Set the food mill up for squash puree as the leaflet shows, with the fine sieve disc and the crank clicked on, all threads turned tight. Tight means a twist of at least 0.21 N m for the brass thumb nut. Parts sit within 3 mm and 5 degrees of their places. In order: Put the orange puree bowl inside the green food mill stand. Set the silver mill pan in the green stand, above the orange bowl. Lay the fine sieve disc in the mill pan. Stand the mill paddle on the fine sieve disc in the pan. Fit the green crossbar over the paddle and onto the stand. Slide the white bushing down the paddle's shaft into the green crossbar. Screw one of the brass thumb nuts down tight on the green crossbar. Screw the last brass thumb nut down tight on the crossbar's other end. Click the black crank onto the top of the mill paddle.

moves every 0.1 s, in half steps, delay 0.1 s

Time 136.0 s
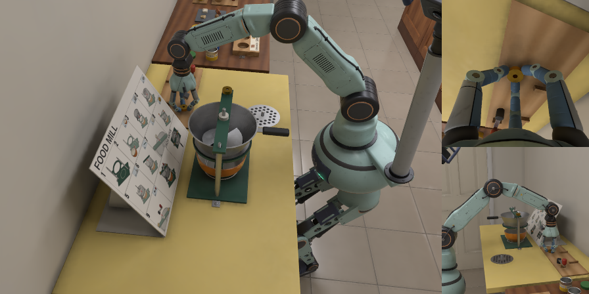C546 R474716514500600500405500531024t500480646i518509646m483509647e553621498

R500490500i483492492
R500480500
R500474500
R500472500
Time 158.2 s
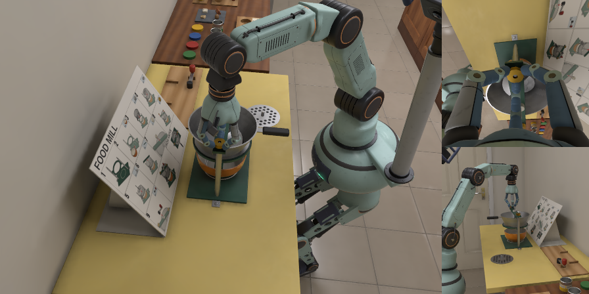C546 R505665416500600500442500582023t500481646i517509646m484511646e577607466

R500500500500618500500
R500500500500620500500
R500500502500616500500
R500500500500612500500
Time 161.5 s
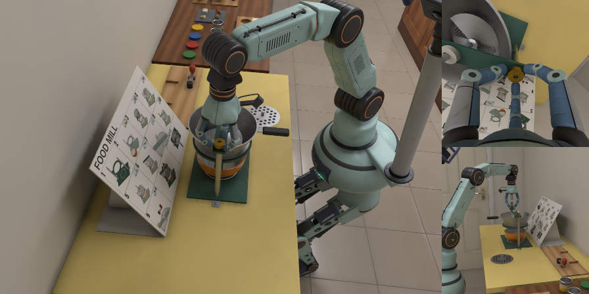C546 R506665416500600500490500400034t500475646i522512647m478513646e577607466

R498500500500394500500
R500500500500396500500
R500500500502414500500
R500500500502440500500
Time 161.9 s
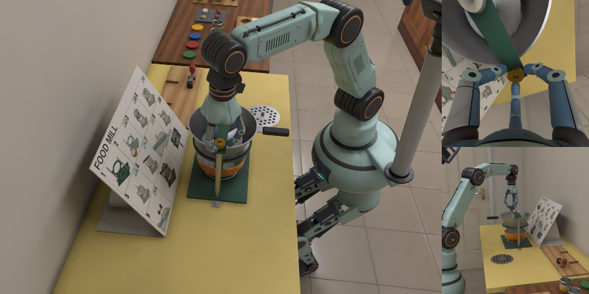C546 R505665416500600500560500420034t500475646i522512647m478513646e577607466

R500500500500468500500
R500500500
hold
hold
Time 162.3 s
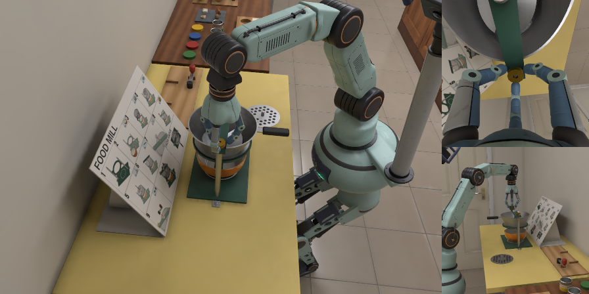C546 R505665416500600500570500429034t500475646i522512647m478513646e577607466

R500500498500506500500t500505500i495498500m504497500
R502500498500510500500
R502500500500516500500i495498500
R500500500500526500500t500499500i495497500m504497500
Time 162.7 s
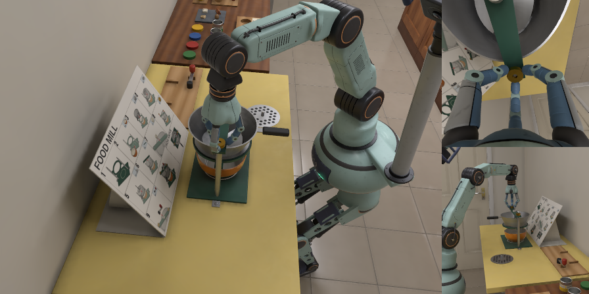C546 R506665416500600500565500424027t500478647i518511647m481511647e577607466

R500500500500542500500i495497500m500500499
R500500500500562500500t500507497i492496496m508495496
R500500500500586500500t500513495i486493492m513492493
R500500500500606500500
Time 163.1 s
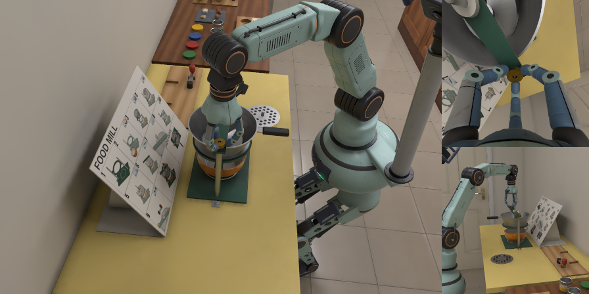C546 R506665416500600500523500403024t500480646i517508647m483511646e577607466

R500500500500614500500t500512495i484494491m514490492
R500500500500616500500t500513494i482493490m516488491
R498500500498618500500t500514494i480492489m518487490
R498500500498618502500t500516493i478491487m520485488
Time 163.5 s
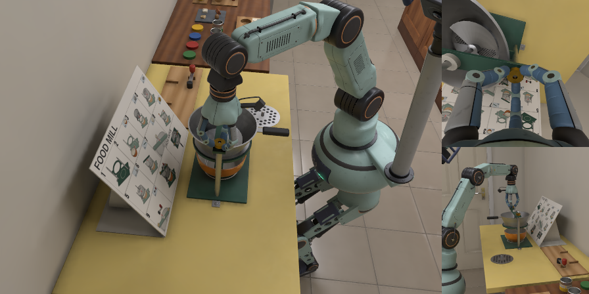C546 R506665416500600500441500419022t500481646i516508646m483511646e577607466

R500500500500620500500i478492487
R500500502500618500500
R500500502500616500500t500515493
R500500502500612500500
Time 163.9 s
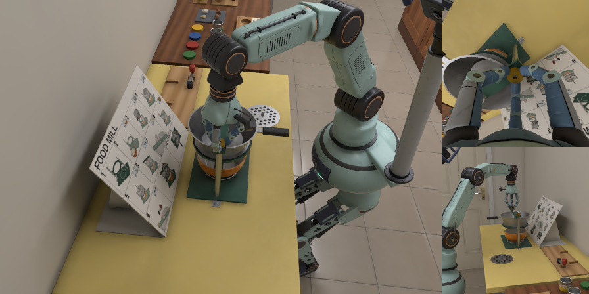C546 R506665416500600500400500495022t500481646i516508646m483511646e577607466

R500500502498596500500
R500500502498576500500
R502500502500568500500
R502500502500568500500i477493487m519484488
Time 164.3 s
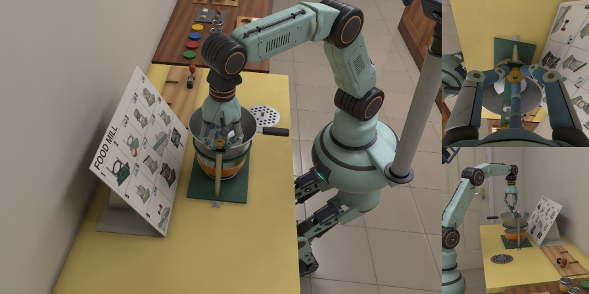C546 R505665416500600500417500556022t500481646i516508646m483511646e577607466

R502500502500568500500
R502498502500564500500
R502500502500564500500
R502500502500566500500
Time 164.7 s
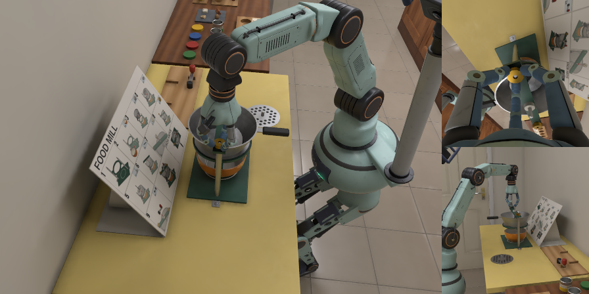C546 R505666416500600500454500589022t500481646i516508646m483511646e577607466

R504498502500568500500
R504498500500566500500i475495487m518483488
R502500500500566500500
R502500500500562500500i474498486m515481488
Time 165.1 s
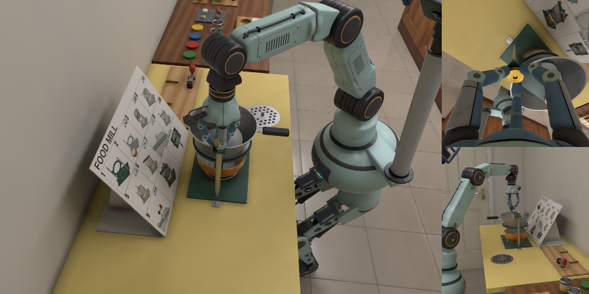C546 R505666416500600500502500600022t500482646i518506646m485513646e576607466

R504498500500548500500
R504498500500532500500i473501487m514478488
R504498500500524500500
R502500500500490500500i472503487m513476488
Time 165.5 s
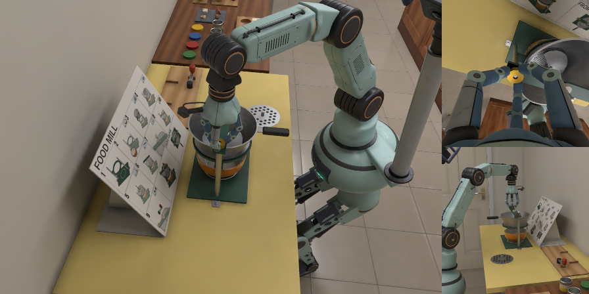C546 R505666416500600500529500596022t500482646i518504646m486514646e577607466

hold
Rt501514493i472504487m513475488
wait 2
R502500500
Rt501514493m514475487
hold
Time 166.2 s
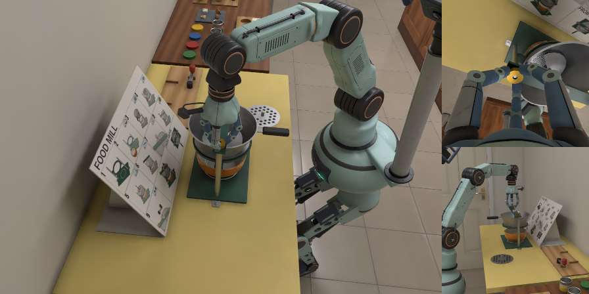C546 R505666416500600500521500598022t500481646i517506646m483512646e576607466

hold
Rt500509496i484499493m511487493
Rt500502499i497500499m502497499
Rt500498500i501501500m499501500
Rt500496500i503503500m497501500
R500500500t500496500m496501500
Rm497501500
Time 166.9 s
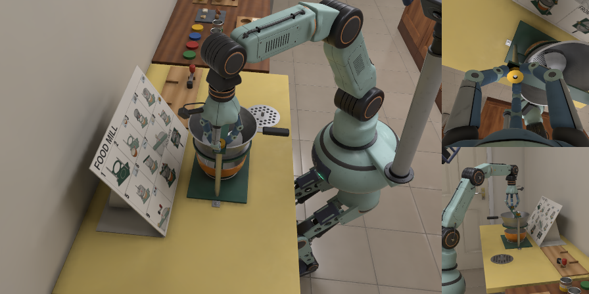C546 R505666416500600500521500598029t500477646i520507646m481514646e576607466

Rt500499500
Ri502503500m499500500
Rt500499500i502504500m499499500
hold
Rt500499501i500502501m499499500
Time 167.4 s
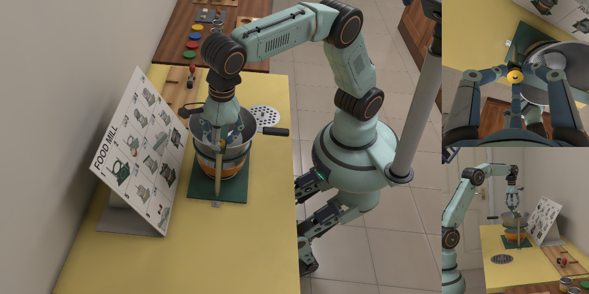C546 R505666416500600500521500598033t500476646i522511646m479514647e576607466

Rt500499501
Ri500501500
R500492500t500497500i502502500m498501500
R502470500500498500500
R496454514500490500500m498501500
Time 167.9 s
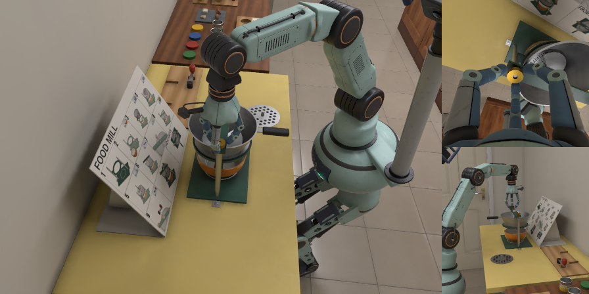C546 R505664416500600500521500598037t500473647i523513647m477514647e576607466

R483448546500468500500
R469456579500450500500
R463478601500446500500
R462500611502446500500
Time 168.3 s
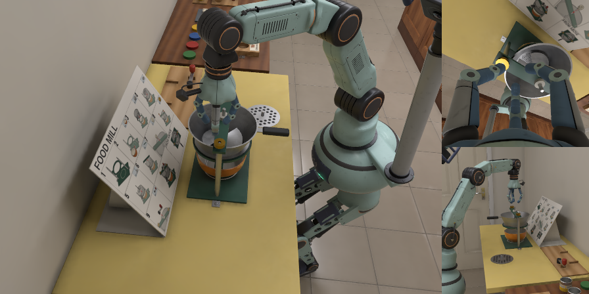C546 R501654428500600499494501600040t500472647i524514647m476514647e576606471

R464514611502448500500
R468522609502452500500
R470530609502454500500
R472534608502456500500
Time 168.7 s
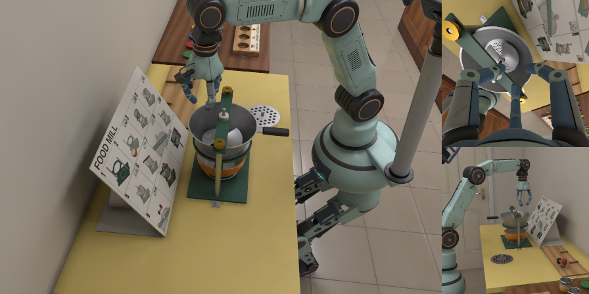C546 R493658453500600500457500591040t500472647i524514647m476514647e576604479

R474540608502454500500
R476544608500454500500
R480546608500454500500
R482550607502452500500
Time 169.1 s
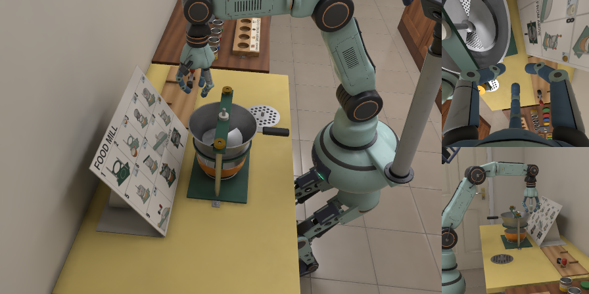C546 R488667477500600499430501571040t500472647i524514647m476514647e574604486

R485552603502452500500
R487554603502450500500
R487554603502450500500
R489556603502448500500
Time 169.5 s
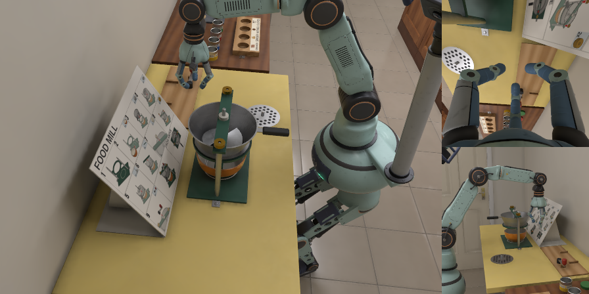C546 R485678500500600499409501541040t500472647i524514647m476514647e570607492

R489556603502444500500
R489556603502442500500
R487552603500440500500
R485550605500440500500
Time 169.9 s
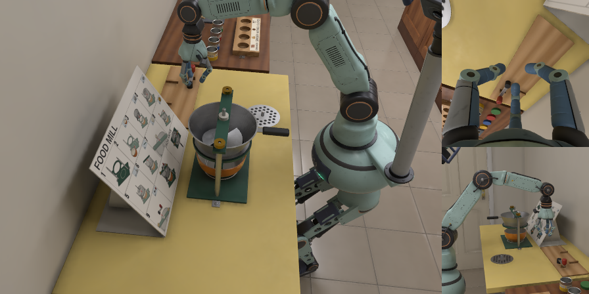C546 R482690523501600500400501500040t500472647i524514647m476514647e563612501

R483546605502444500500
R484538593502456502500
R486528571502472502500
R491520547502486500500
